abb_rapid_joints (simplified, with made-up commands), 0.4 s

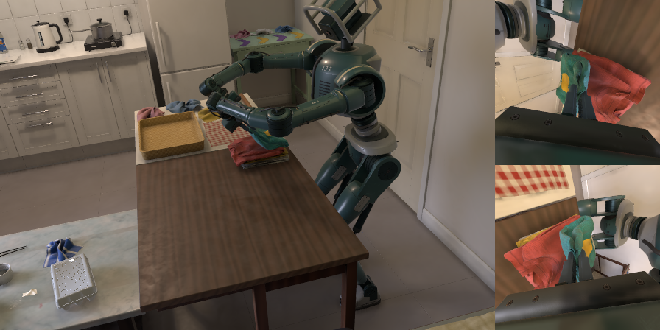R joints 90 22 -95 67 128 -110 -42, 429 -106 944, -68 10 -73, -74 -8 67, 7. L joints 81 15 -80 69 121 -104 -21, 420 16 944, -63 -25 -74, 75 8 -66, 6. Torso joints 348. Base. Camera 583 1616 1656, -7 -88 -48, -99 13 -9
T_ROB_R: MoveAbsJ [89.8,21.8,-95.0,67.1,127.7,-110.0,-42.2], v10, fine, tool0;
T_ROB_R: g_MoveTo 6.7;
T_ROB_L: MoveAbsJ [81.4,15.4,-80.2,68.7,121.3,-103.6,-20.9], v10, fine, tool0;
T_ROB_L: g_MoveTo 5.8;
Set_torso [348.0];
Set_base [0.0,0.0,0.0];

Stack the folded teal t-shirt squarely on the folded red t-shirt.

T_ROB_R: MoveAbsJ [88.1,18.9,-95.5,61.7,126.2,-111.0,-45.3], v60, fine, tool0;
T_ROB_R: g_MoveTo 4.7;
T_ROB_L: MoveAbsJ [80.1,14.1,-80.7,64.5,120.2,-104.1,-23.6], v50, fine, tool0;
T_ROB_L: g_MoveTo 3.7;
Set_base [-0.1,0.1,0.0];
